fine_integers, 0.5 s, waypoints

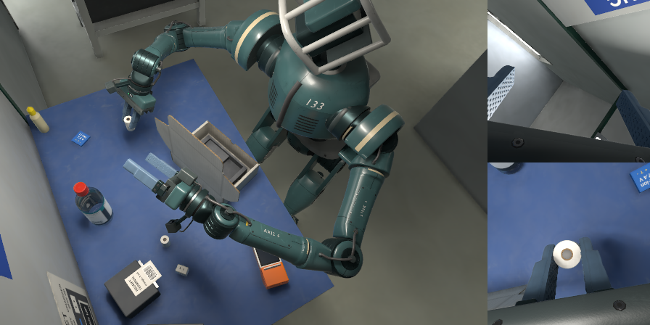R 458 -330 182, 47 3 -88, 7 -100 1, 24. L 553 -57 436, 26 -95 19, 50 30 81, 110. Base. Camera 675 306 1136, -37 -29 -89, -74 67 9
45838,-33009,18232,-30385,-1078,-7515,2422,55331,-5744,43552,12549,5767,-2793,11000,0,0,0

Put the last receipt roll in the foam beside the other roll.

45841,-33004,18276,-30383,-1078,-7517,1833,52129,-8604,28685,19071,816,1172,11000,-12,10,0
